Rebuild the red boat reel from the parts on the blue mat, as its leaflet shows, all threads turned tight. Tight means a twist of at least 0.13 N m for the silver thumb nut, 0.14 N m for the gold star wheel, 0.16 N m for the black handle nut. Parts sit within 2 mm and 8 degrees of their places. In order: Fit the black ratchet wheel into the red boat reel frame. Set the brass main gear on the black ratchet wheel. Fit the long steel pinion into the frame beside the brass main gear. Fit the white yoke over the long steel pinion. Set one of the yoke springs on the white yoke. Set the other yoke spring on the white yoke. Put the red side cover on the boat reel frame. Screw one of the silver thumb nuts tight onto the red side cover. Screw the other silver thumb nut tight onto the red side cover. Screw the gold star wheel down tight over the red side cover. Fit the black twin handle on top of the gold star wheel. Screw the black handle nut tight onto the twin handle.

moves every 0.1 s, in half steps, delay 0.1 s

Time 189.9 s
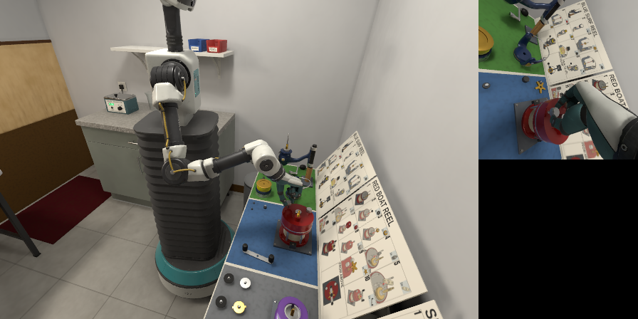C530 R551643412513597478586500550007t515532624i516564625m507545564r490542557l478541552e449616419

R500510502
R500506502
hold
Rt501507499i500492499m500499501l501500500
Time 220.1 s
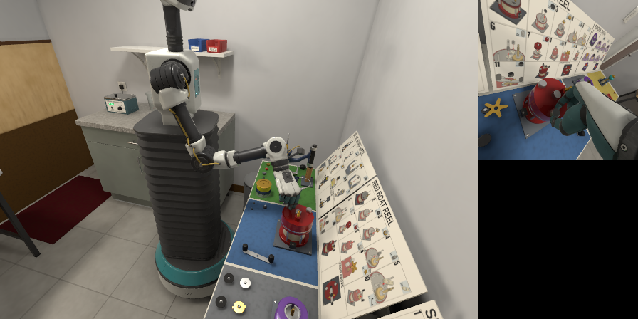C530 R551646412500600501530500405006t515532624i515562625m507544564r490541557l479541552e469622454

R501494504498586500500
R501494504498542502500
R498494502500512502500
hold
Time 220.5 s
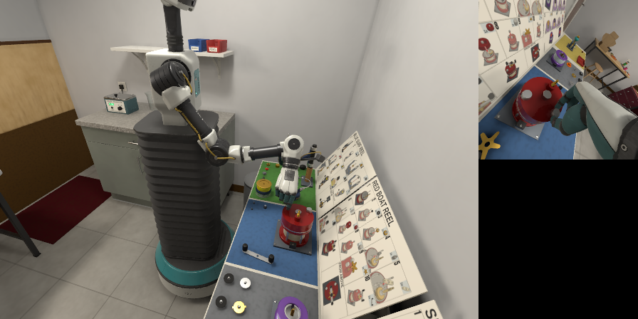C530 R551646413500600499474499403007t514532624i515562625m507545563r490542556l478542551e481615457

hold
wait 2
R501492504
hold
hold
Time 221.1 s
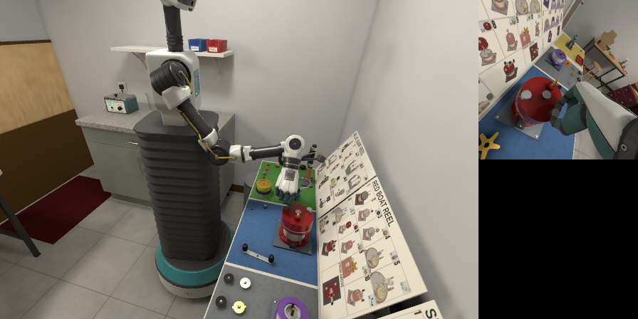C530 R551646413500600500473500404007t515532624i515562625m507545563r490542556l478542551e482615457

Rt503515495i503483494r500501499
R501492504500494498500t501507498i501492498
R500492502500482498500t500499500i500501500r500499500
R500494502500450500500t500497500i500502500r500499501
R498494502500418500500t500496500i500503500
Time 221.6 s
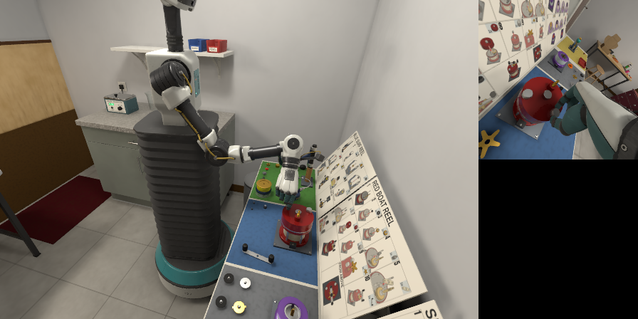C530 R552646413500600500482500402009t515531624i515564626m507545563r490542556l478542551e481616457

R496498503500398500500
R496498501500394500500
R496496501500394500500m500499503r500499502l500499501
R498496500500394500500m500499507r500499504l501497503
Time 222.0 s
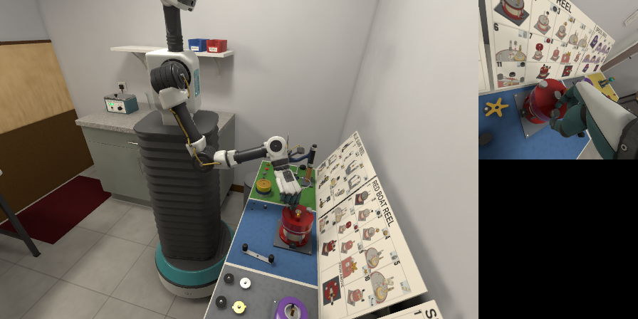C530 R551646413500600500550500413013t515528624i515566626m507545563r490542557l478541551e467622453

R498498502500394500500m500497505l501498505
R498498502500394500500t500499500m499499507r500499506l500499503
R498498502500394500500m499500505l500500502
R498496502502394500500r500500504l500500502
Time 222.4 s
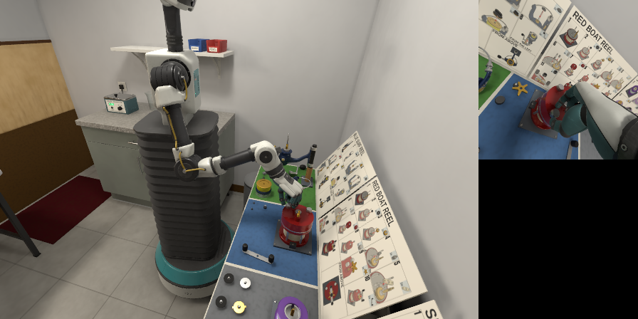C530 R551646413500600499595500470012t515527624i515567626m506542571r490540562l478539555e455623436

R498498502502394500500r500500502
R500498500502394502500m500500501r500500502
R500496500502394502500m500500501l500500502
R500496500502394502500
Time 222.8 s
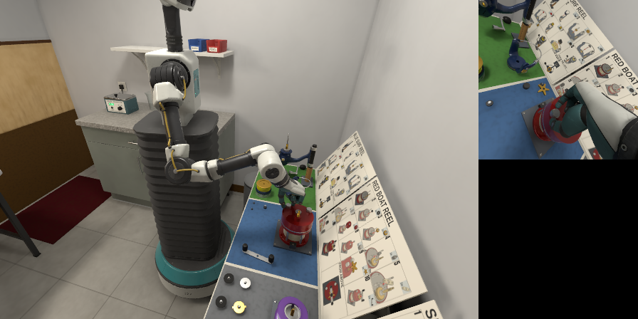C530 R551646413500600499590501543013t514527624i515567626m506543573r490540566l478539557e453614417

R500496500502394500500
R500496502502394500500l501500501
R500496502500392500500
R499496504500400502500
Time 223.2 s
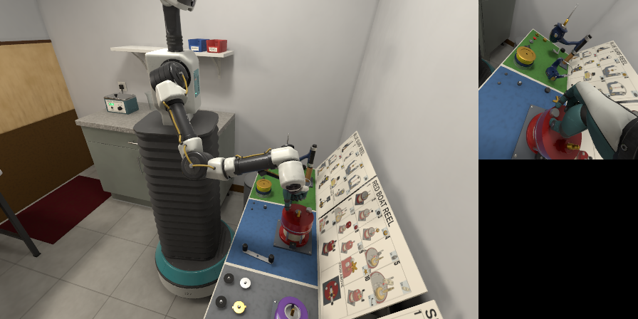C530 R552646412501600499537500593013t514527624i515567626m506543574r490540566l479539559e469606415

R499494504500434502500
R497494505500472502500
hold
hold
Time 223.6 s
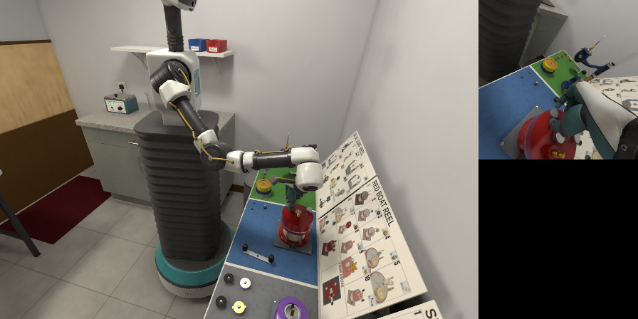C530 R552646413500600500499500600013t514527624i515567626m506543574r490540566l479539559e484600421

hold
hold
hold
R498498502
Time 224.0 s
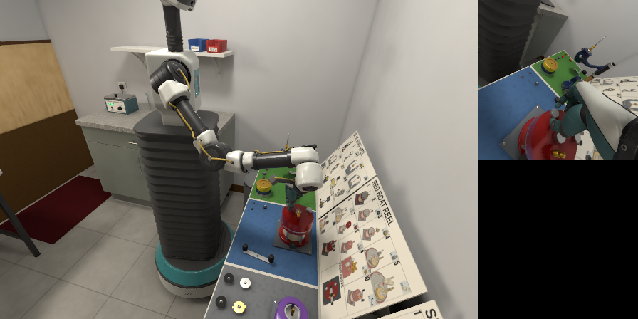C530 R552646413500600500499500600013t514527624i515567626m506543574r490540566l479539559e484600421

R498498500
hold
hold
hold
R496498503t500503501i500493500
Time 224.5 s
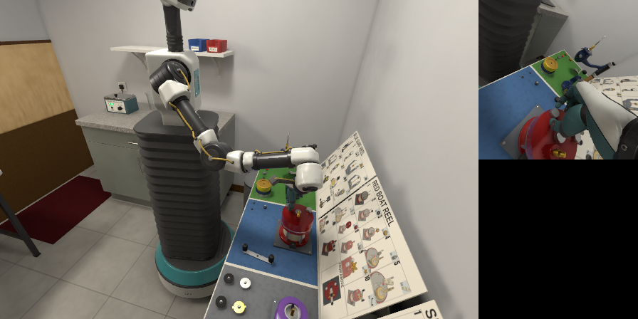C530 R552646413500600500499500600013t514527624i515567626m506543574r490540566l479539559e484600421

hold
R496498503500506500500t501504500i501493499
R498496500500518498500t500506500i500497499
R498498500500552498500t501505499i501493498
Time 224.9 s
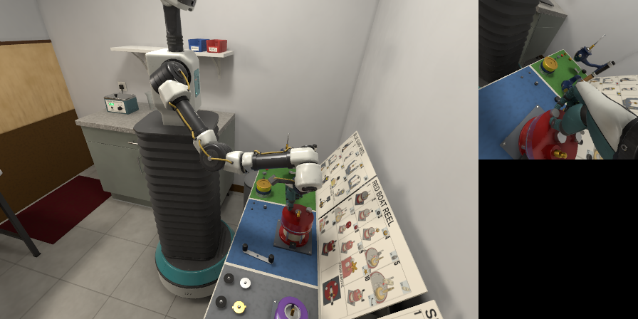C530 R552646413500600500502500600009t515529625i515562626m506543574r490540566l479539559e484601421

R496498499500586500500t501510497i502488496m500500498r500500498l500500498
R496498501500606500500t502514495i503482494m500500497r500500497
R496496501500610500500m500500497l501500497
R496496503500610498500m500500497r500500497
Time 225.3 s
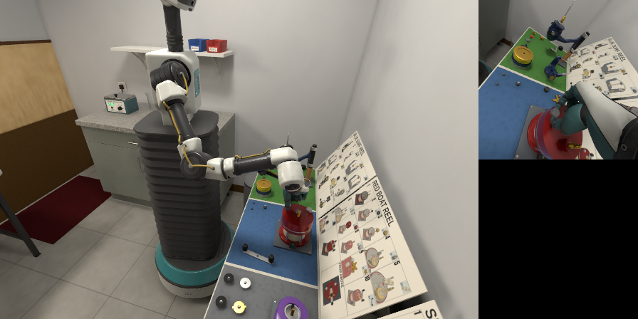C530 R551646412499600499565501576006t514531624i516562626m506544571r490540564l479539557e463608414

R496496503500610498500m500500497r500500497l501501498
R496496503500608498500m500500497l500500498
R496496503500610498500t504513496m500500497r500500497l500500498
R497496505500610498500
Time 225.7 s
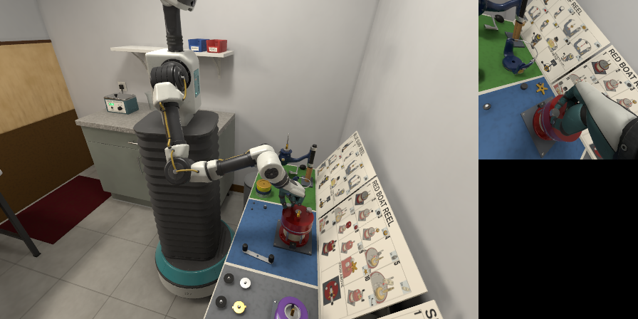C530 R551646412500600500598500519006t514531624i516561626m506544568r491540561l479539555e452614417

R499496504498612500500m500500497r500500497l500501498
R499496504498612500500
R499496504498612500500m500500497r499501498l500501498
R497496505498612500500
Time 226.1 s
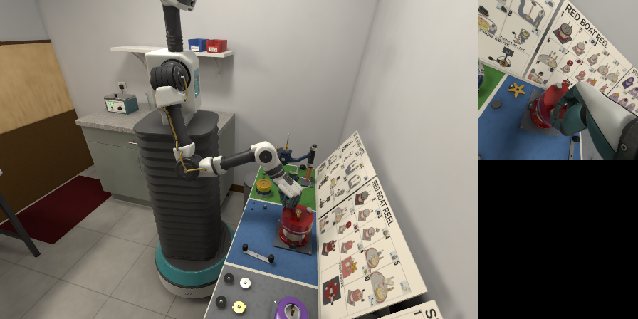C530 R551646412501600500583500445006t514531624i516561626m506544565r491540558l479540553e455623438

R499496504500612502500
R499496504500612502500m500501498r500501499l500501499
R499496504498608502500
R499494506498574500500t507514497i502484495r500501499
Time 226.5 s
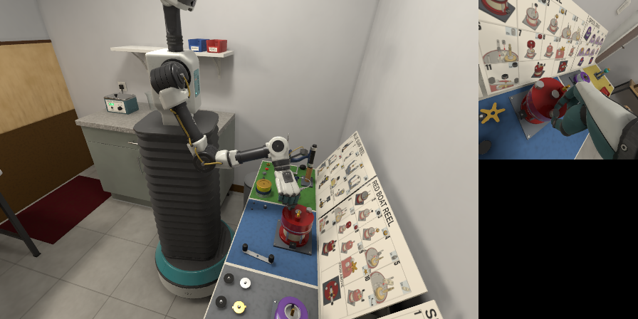C530 R551646412501600501521500402006t511531624i516560626m506544563r490541557l479541551e468622454

R501494506498532500500
Rt510514497r500502499
hold
hold
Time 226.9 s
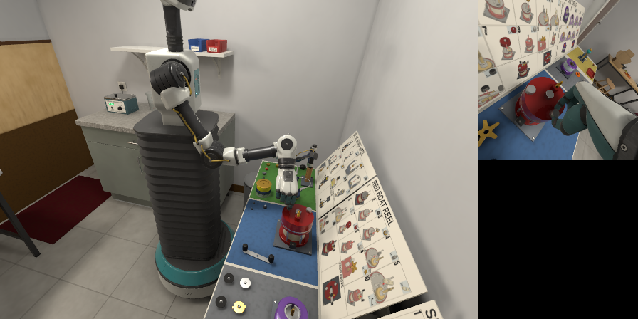C530 R551646412501600499498499400006t511531624i516560626m506545562r490542556l478541551e476619457

R501496506500494502500t505508498i501491497
R501496506500482502500t500501500i500499500r500499500
R501496504502446500500t499498500i500502500
R501496504502410500500t500496500i500503500
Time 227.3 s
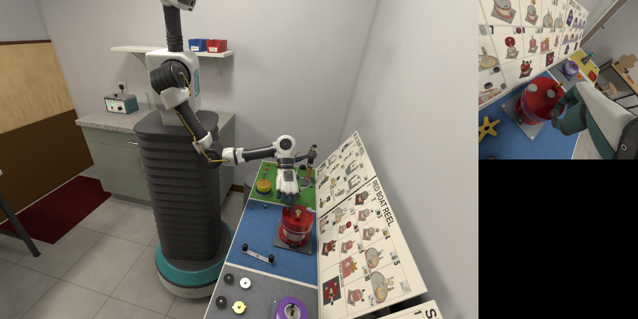C530 R551646412500600499507499400008t511531624i515562626m506545562r490542556l478541551e475619457

R496496503500388500500t501494500i500506499m500500502r500499502l500499501
R496496503498384500500t503495500m500500504r500499504l500499503
R498496502498384500500t503499500i500503499m500499508r500499503l501497504
R500498502500386500500t503501500i500500499m500500506r500499506l501499505
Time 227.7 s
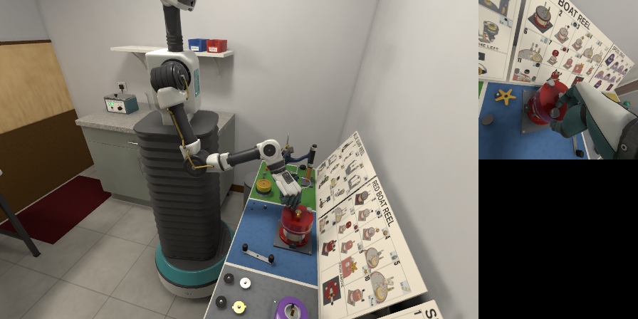C530 R551646413500600499574500433016t512525624i515568626m506545565r490541559l478540553e461624448

R500498502502386500500i500499500m500500503l500500504
R498496502502388500500m500500502r500500504l500500503
R498496502502388500500i500499500m500500502r500500502
R500496500500392500500r500500502l500500502
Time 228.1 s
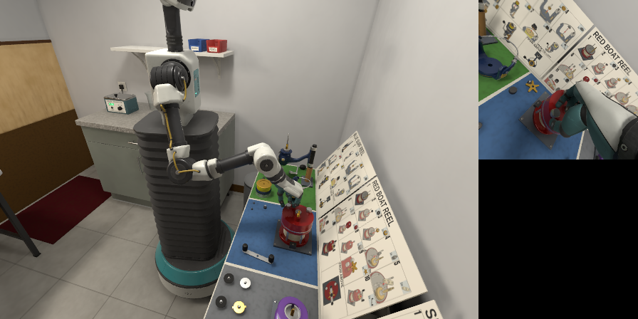C530 R551646413500600499600500506015t514526624i515568625m506544570r490540564l478539558e451619426

R500494502491420495500m500500502
R499496504478456487500m500500502
R493498509471478482500m500500502
R493498509469486481500m500500502
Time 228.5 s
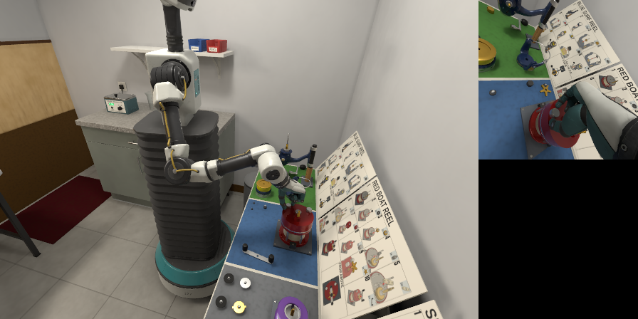C530 R551646413507599490585500552014t514526624i515567625m507544573r490540565l478539559e453613416

R493498507471486480500
R495500507470486478500
R495500507470486478500
R495500507470486478500
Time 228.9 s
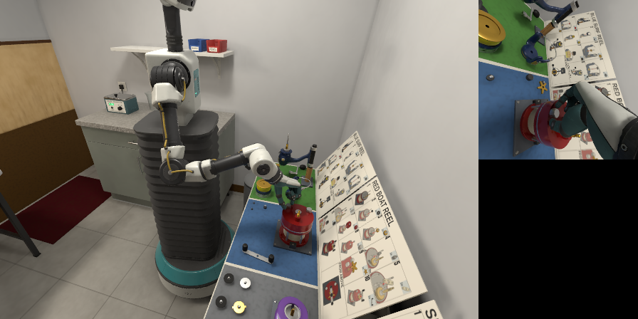C530 R551646413523593470580500560014t514526624i515567625m507544574r490540565l478539559e446617420

R497500505479490485500
hold
R500498502
hold
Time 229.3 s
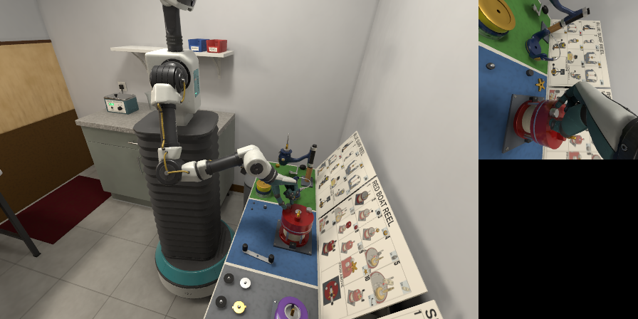C530 R551646413533586461576500565014t514526624i515567625m507544574r490540565l478539559e441620424

hold
Rt501505500i500497500
hold
Ri500497500
Ri500496500
Rt500499500
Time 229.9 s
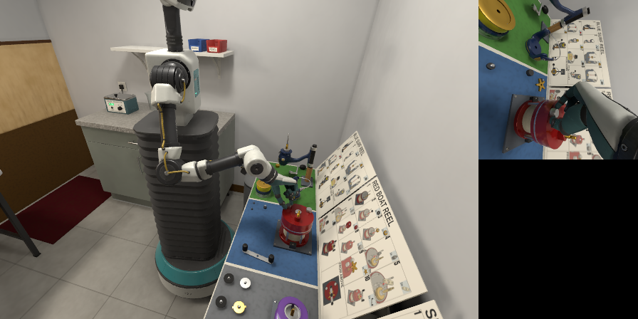C530 R551646413532586462576500565009t515530625i515564625m507544574r490540565l478539559e442620424

Rt500501500i499500500
Rt501511497i501491497m500500499
Rt502524492i503479492m500500497r500500497l501500498
Rt504533485i506470485
Rm500500497l501501497
R500496502500506500500i506470486m500500497r500500497
R505496503500520500500t502526490i505475490m500500497l500500498
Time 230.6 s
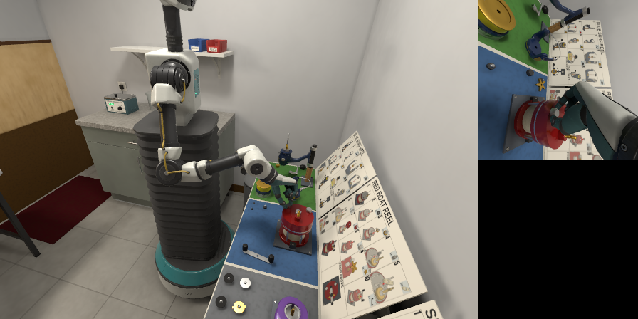C530 R551646413532587462576500565005t516533624i515562624m507544571r491540563l479540557e442620424

R507498503500534500500t500517494i503483494m500500497r500500497l500500498
R507498503500540498500t500515495i502486495m500500497r500500497l500500498
R507498503500542498500t502520493i503483494m500500497l500501498
R506496501498542500500t504524491i503480492m500500497r499501497l500501498
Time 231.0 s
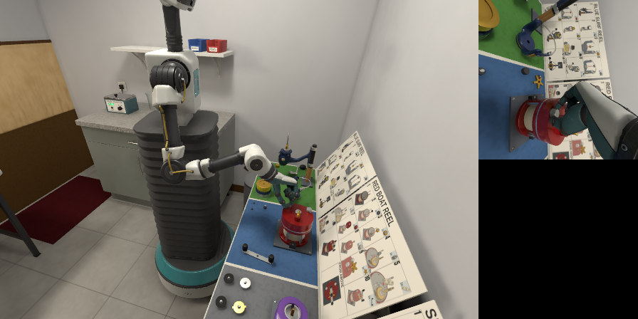C530 R551646414523587456589499546006t513531624i516561624m507544567r491540559l479540554e445624436

R506496501498544500500t506528489i504478491m500500497l500501498
R506496499498544500500t507531487i505475489l500501498
R504496501500542500500t507534485i505472487m500501498r500501499
R504496501500542500500r500502499
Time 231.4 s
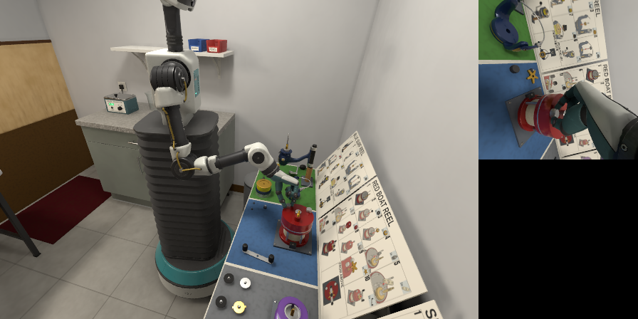C530 R551646413511587451598500521006t512531624i516560624m507544564r490541557l478541552e449626446

R502496502498536500500t508534485i505473487
R502496502498520500500
Rt510535484
hold
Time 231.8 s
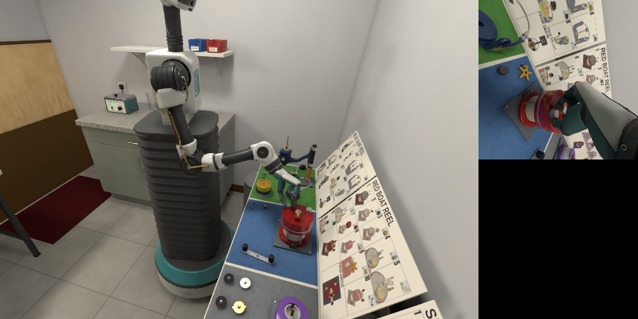C530 R552646413499587450600500498006t511531624i517559624m507545563r490543556l478542551e455626453

Rt511535484i503475488
Rt510530488i503478491
Rt504513497i501491497
Rt499499500i501500500
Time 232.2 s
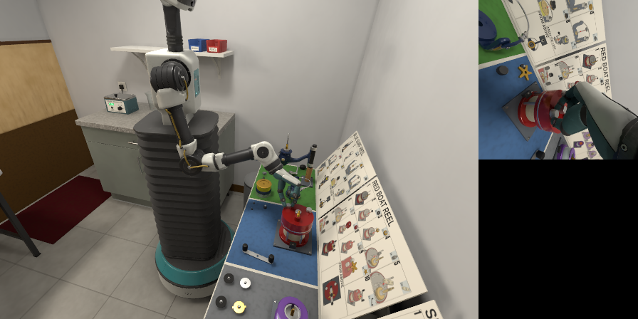C530 R552646413499587450600500498007t512530624i516559624m507545563r490543556l478542551e455626453

Rt499497500i501502500
Rt500496499i501504500
hold
R498498502t500498500
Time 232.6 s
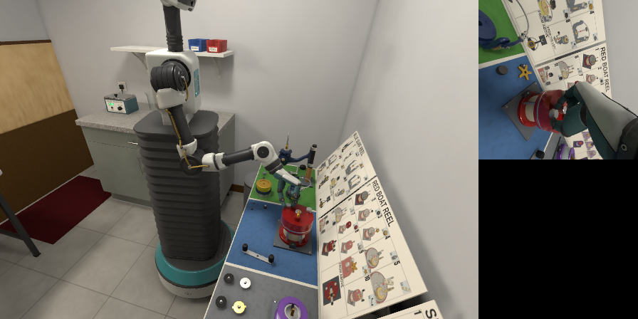C530 R552646413499587450600500498012t511527624i517563624m507545563r490543556l478542551e455626453

Rt501498500i499501500m500499504r500498502l500499501
Rt502499501i498501501m500498507r500498506l501498505
Rt503500500i498502501m500498507r500500505l500499504
Rt503501500i499502501m499500506r500499503l501498504
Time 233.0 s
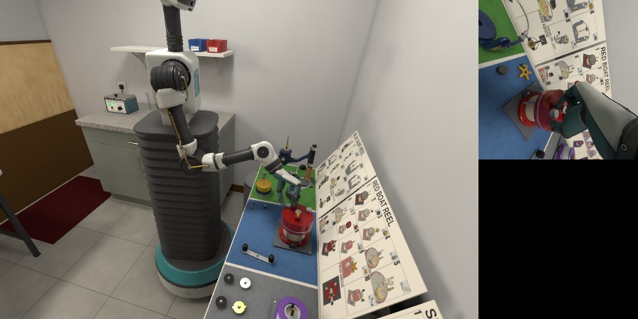C530 R552646413499587450600500498014t512525624i516565625m507543568r490541560l479540554e455626453

Ri499502500m499500505r500500502l501498503
Rt501501500m500500502r500500502
Rm500500502r500500502l500500502
Rt500505500i500496500r500500504l500501502
hold
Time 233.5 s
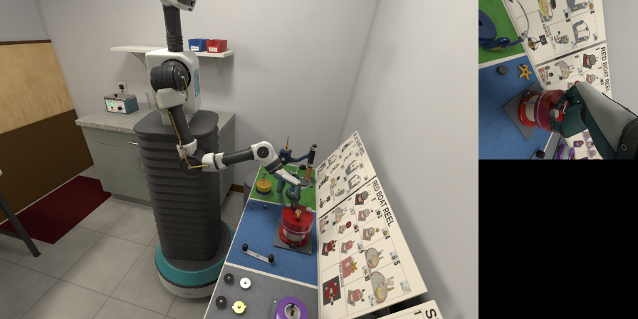C530 R552646413499587450600500498014t515526624i515567625m506543573r490541563l479538558e455626453

Rt500505500i500495500
Rt500499500i500495500
Rt500499500i500495500
Rt500504499i500497499
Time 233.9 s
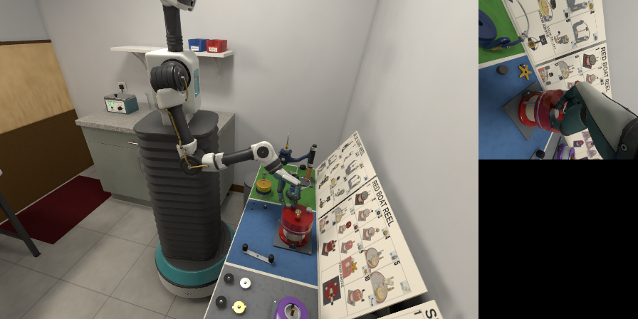C530 R552646413499587450600500498009t515529625i515563626m506543574r490541566l479539559e455626453

Rt502518495i503485494m500500498r500500498l500500498
Rt503530489i505474488m500500497r500500497
R498496502500508500500t504534486i506470485l501500497
R500496502500522500500t502527489i504475489m500500497r500500497
R502496502500534500500t502518494i503483493m500500497r500500497l501501497
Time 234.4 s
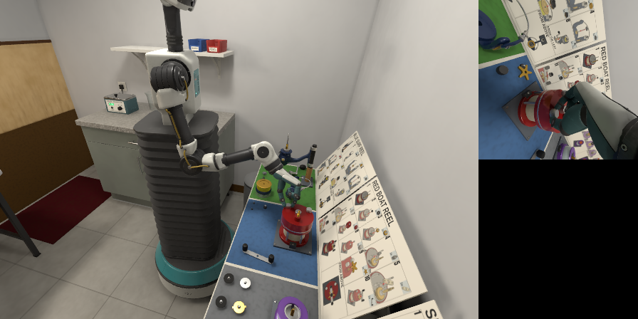C530 R552646413498587450600500496006t515531624i516560625m506543571r490541564l479539557e455626454

R502496502500540500500t502514496i502487496m500500497
R502496502500542500500m500500497r500500497l500500498
R502496502498542500500t504518494i501484494m500500497l500500498
R502496500498542502500t505519493i502483493m500500497r500500497l500500498
